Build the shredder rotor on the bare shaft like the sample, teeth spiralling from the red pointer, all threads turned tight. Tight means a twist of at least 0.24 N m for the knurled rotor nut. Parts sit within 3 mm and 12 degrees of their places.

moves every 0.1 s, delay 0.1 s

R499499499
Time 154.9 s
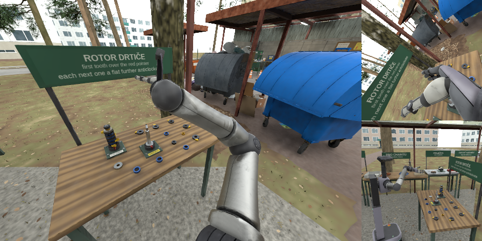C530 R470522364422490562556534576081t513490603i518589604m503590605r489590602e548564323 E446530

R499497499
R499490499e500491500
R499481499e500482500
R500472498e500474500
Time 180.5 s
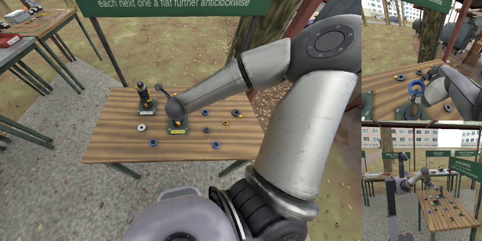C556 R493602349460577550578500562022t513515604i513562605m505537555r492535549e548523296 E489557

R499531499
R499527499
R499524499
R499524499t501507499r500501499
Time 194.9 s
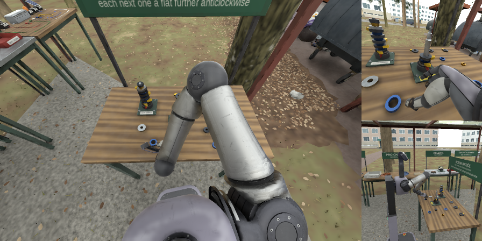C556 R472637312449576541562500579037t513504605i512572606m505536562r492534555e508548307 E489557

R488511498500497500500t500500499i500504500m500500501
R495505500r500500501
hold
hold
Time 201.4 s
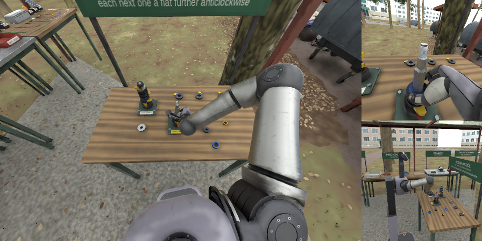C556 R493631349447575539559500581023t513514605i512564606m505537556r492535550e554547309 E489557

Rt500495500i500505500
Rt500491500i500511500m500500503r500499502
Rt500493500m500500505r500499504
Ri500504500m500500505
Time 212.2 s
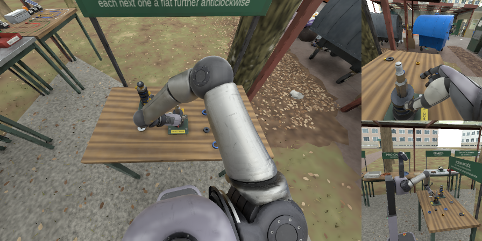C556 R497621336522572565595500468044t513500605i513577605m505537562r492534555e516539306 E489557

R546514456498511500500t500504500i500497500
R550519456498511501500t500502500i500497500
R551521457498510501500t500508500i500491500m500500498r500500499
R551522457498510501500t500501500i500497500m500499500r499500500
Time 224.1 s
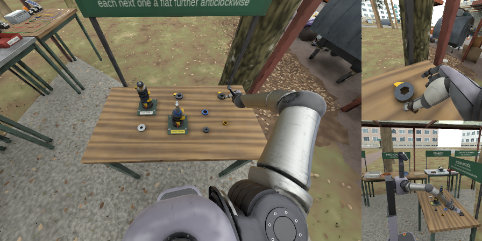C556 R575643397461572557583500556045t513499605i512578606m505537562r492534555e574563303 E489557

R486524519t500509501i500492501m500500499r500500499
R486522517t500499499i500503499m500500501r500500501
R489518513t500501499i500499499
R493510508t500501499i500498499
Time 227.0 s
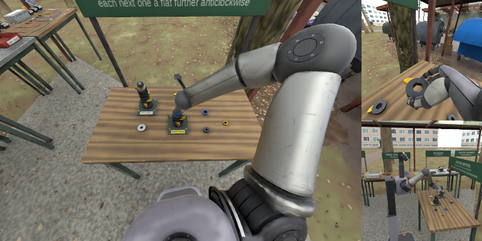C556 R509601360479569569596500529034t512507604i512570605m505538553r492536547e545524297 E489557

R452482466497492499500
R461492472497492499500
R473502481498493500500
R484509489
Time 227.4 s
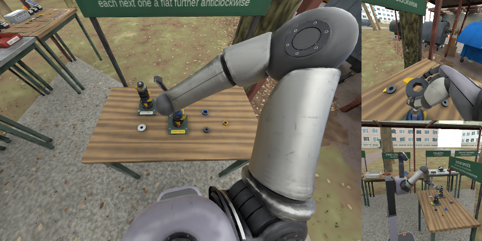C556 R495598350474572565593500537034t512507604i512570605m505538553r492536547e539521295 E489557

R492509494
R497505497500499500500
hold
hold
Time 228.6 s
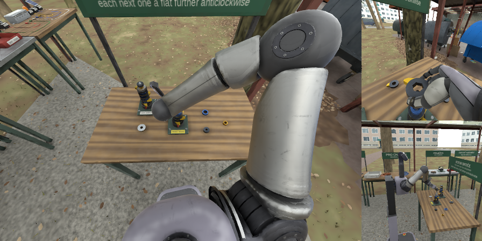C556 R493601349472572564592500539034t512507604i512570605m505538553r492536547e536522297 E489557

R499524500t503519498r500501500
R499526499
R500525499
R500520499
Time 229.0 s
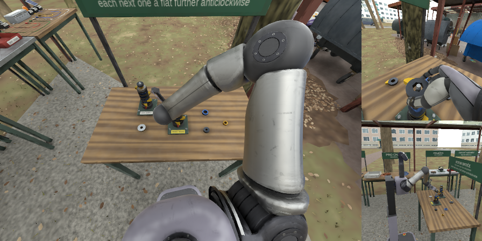C556 R493609349473572564592500538034t513507604i512570605m505538553r492536547e532527301 E489557

R500516499
R499515499
R499517498
R500519499
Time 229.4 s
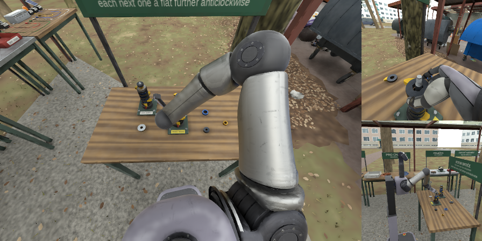C556 R493615349473572564592500538034t513507604i512570605m505538553r492537547e530530303 E489557

R499519500t501514499i502486499
R499513500t500505500i500495500
R499506500t500499500i500501500
Rt500498500i500502500
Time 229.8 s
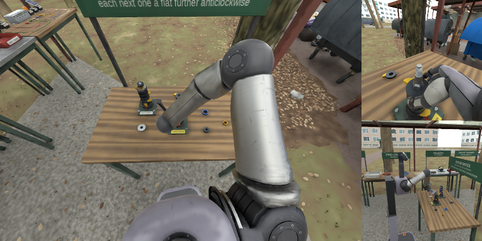C556 R493622349473572564592500538035t513507604i512571605m505538553r492537547e528534306 E489557

Rt501497500i501503500
Rt501496500i500504500
Rt500492500i500509500m500499504r500498504
Rm500500505r500499504
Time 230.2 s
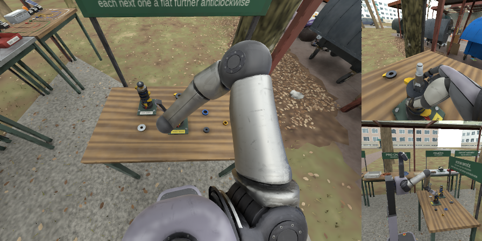C556 R493622349473572564592500538041t513503605i512575605m505538553r492536547e527534306 E489557

Rm500500506r500499504
Rm500500505r500499504
Rm500499504r500499504
Rr500499503
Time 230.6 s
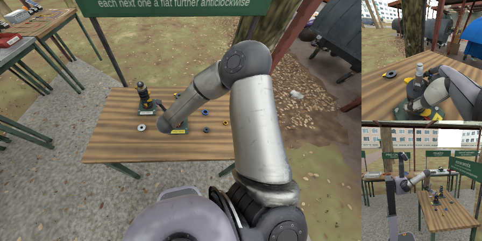C556 R493622349473572564592500538050t513497604i512581605m505537559r492535552e527534306 E489557

Rm500500502
hold
hold
R504491493
R508483487t500504500i501496500
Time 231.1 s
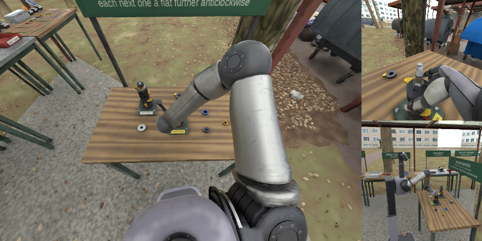C556 R493621349473572564592500538049t513497604i512581605m505537562r492534555e528533305 E489557

R517477482t500505500
R525478482t499505500i500496500
R536487488t500505500i500496500
R544499496499502499500t500503500e536495494
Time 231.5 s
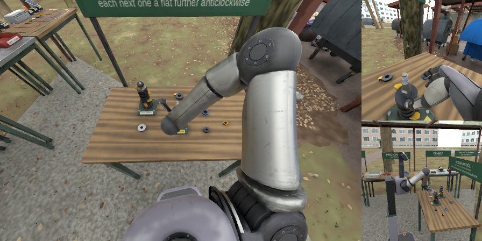C556 R501614343473572564592500539041t512503605i513576605m505537562r492534555e536527301 E489557

R553514504498506499500t500509500i500491500m500500498r500500499
R558526511498510499500t500502500i500498500m499500500r500500501
R559535516499515499500t500508500i500492500m500500499r500500499
R556540519499518499500t500497500i500503500m500500501r500500501
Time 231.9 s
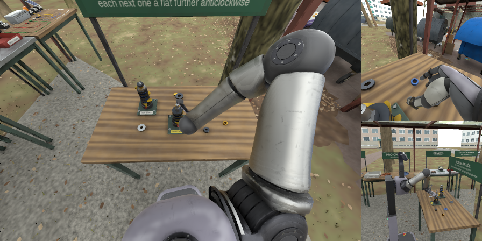C556 R521622346480573565596500529032t513508605i513570606m505537562r492534555e547530302 E489557

R548544523499519499500
R538544525499517499500
R524538524500512500500
R512529520
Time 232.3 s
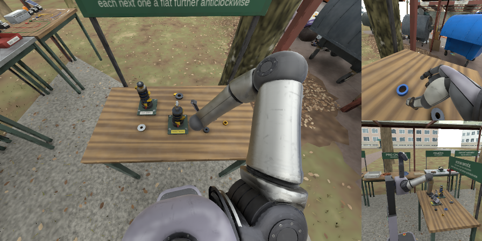C556 R535635354493574567599500510036t513506605i513573606m505537562r492534556e549539307 E489557

R504516512500503500500
hold
hold
hold
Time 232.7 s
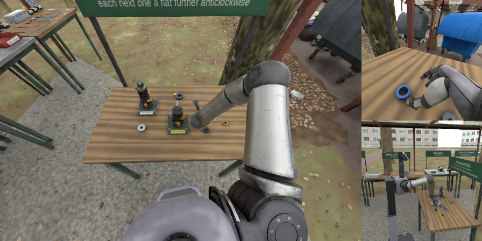C556 R538641358496574567600500506037t513505605i513573605m505537562r492534556e548546311 E489557

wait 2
R498506505t500502500i500499500
R497513511t500507500i500494500m500500498r500500498
R497521518500499500500t500502500i500499500m500499500r499500500
R497524521t500506500i500495500m500500499r500500499
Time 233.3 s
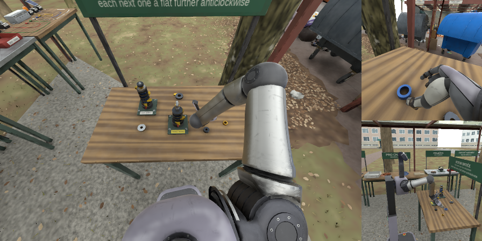C556 R537644361496574567600500506032t513509605i513570606m505537561r492534555e546550312 E489557

R498522520t500499500i500501500m500500501r500500501
R498518516t500502500i500497500
R499510509t500504500i500495500
R499504503t500504500i500495500
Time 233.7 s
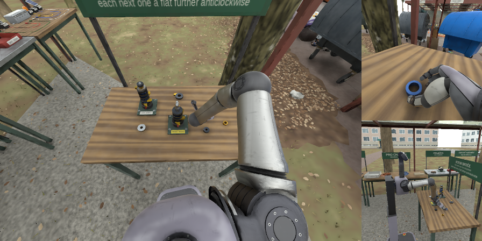C556 R537652367495574567600500507029t513511605i513568606m505536562r492534555e543557314 E489557

R499500500t500504500i500495500
Rt500504500i500494500
Rt500504500i500494500
Rt500501500i500498500
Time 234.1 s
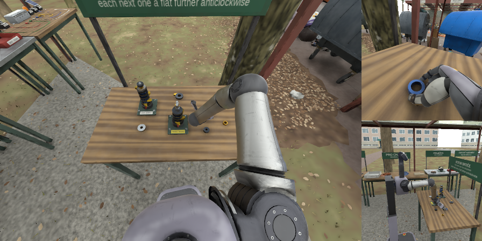C556 R537653368495574567600500507023t513514605i513563606m505536562r492534556e543557315 E489557

Rt500505499i501494499m500500499r500500499
R499498499t500507499i501493499m500500497r500500497
R498489499
R497476499t500506499i500495499m500500497
R493457497m500500498r500500498
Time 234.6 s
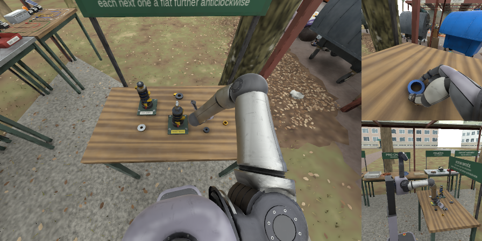C556 R536652368495574567600500507022t513515605i513562606m505537560r492534553e543557314 E489557

R488443494m500500498r500501498
R480435491500498500500i500494499
R472433487500497499500
R464435484500494499500
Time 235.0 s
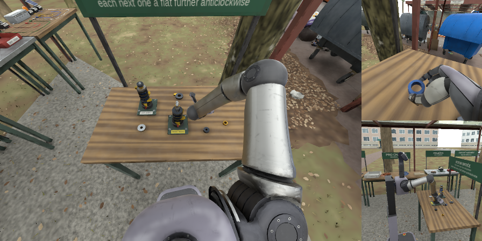C556 R533635367495574567600500508021t513515604i512562606m505537557r492535551e546543310 E489557

R458438482500491500500t500507499i501493499
R455443480500485500500i501492499m500500499r500500499
R453446478501480500500m500501498
R450453475501474500500t501508499r500501498
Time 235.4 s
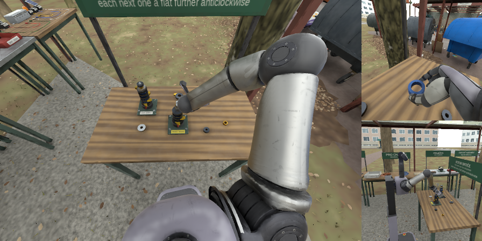C556 R519613361488574566598500518021t513515604i512562605m505537557r492535551e545529301 E489557

R449460474501471500500t501507499
R452473476500472500500
R459485480500475500500
R471500486499482500500
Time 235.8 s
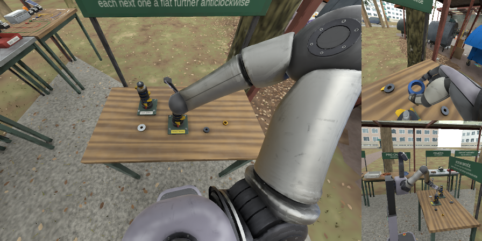C556 R500598352465574558586500552022t513515604i512561606m505538555r492536549e546519292 E489557

R482508492500489500500
R491509496
R496505498500498500500
hold
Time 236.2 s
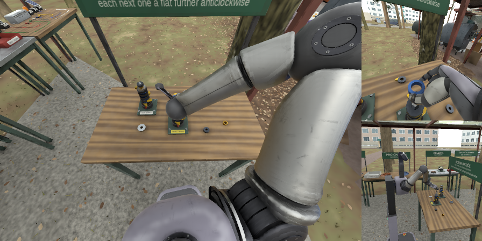C556 R493600349458574553578500563022t513515604i512561606m505538555r492536549e545519293 E489557

hold
hold
R500505500
R501511500
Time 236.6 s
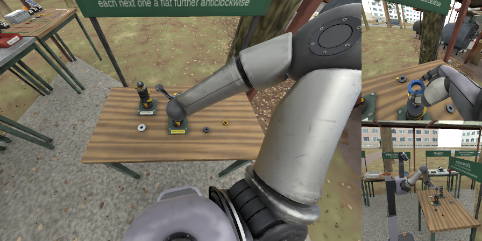C556 R493600348458574552578500563022t513515604i512561606m505538555r492536549e545520293 E489557

R501519500
R500524500
R499527499e492517517
R499527499
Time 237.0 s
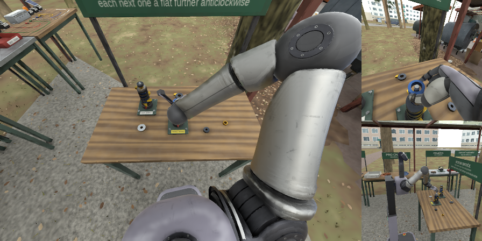C556 R493607349458574552578500563022t513515604i512561606m505538555r492536549e543522296 E489557

R499523499t499506499i501493499
R500519499t499505499i501495499r500499501
R500517499m500499501
R500516499t500504500i500496500
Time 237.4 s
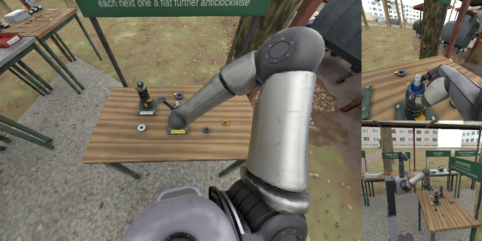C556 R494616349458574553578500563022t512515604i513561605m505537556r492535549e540529302 E489557

R499511499t501502500i500499500m500500501r500501500
Rt501499500i500501500m500501499r500501499
Rt500498500i500502500
Rt500496500i500503500
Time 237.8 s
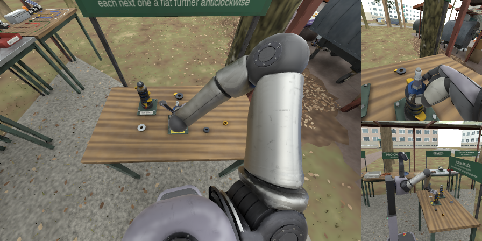C556 R494619349458574552578500563025t512513604i512564606m505538555r492536549e539530304 E489557

Rt500495500i500504500
Rt500491500i500510500m500499503r500499503
Rt500494500m500499504r500499504
Rm500499505r500499505
Rm500500504r500499504
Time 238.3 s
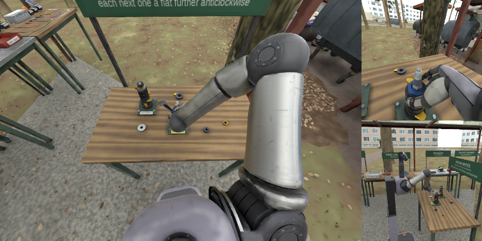C556 R493619349458574552578500563036t512506605i512572606m505537558r492535551e539530303 E489557

Rm500500503
hold
hold
R504492495
R509484491500498500500
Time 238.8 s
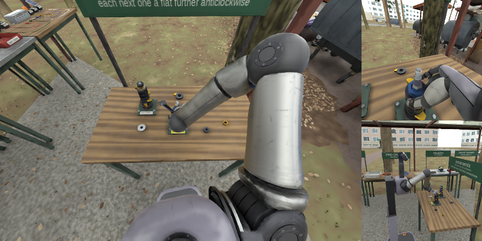C556 R494619349458574552578500563038t512505604i512574606m505536562r492534555e539530303 E489557

R517477490500495500500
R522476494500491500500t500494500i500506500
R525481504500486499500t500492500i500508500
R525490515499482499500
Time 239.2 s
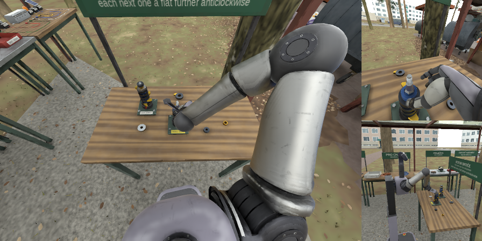C556 R499612346455574550574500567040t512504605i512575606m505536562r492534555e548525298 E489557

R524501531499478499500
R524511545499476499500
R521519556500479500500
R516524562501484500500
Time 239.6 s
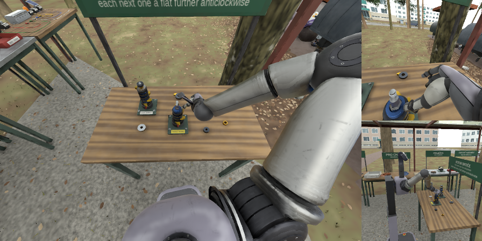C556 R507612358443575535553500585050t512497604i512582606m505536562r492534555e565530294 E489557

R510529563
R505531563501498501500
R499535561501503502500
R494537558502506503500
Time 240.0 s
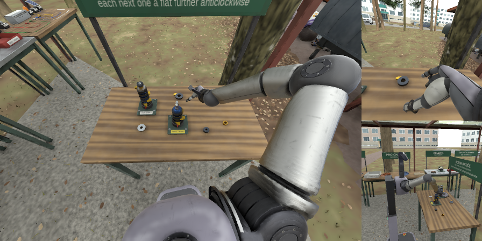C556 R511622379440574529544500590050t512497604i512582606m505536562r492534555e562543304 E489557

R487540550502507502500
R482539542501507502500
R479534529
R480525518
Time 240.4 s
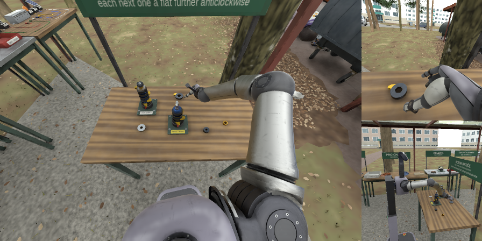C556 R508636397441573534550500587050t512497604i512582606m505536562r492534555e550558313 E489557

R486514508501502501500
hold
hold
hold
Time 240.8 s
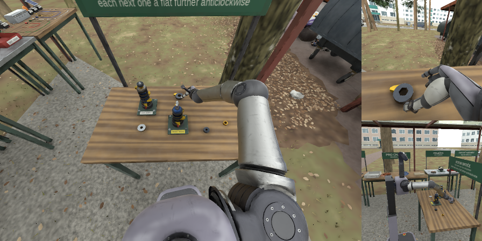C556 R504641400441572536551500586050t512497604i512582606m505536562r492534555e547563315 E489557

hold
hold
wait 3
R494505501t500503500i500497500
R488512504
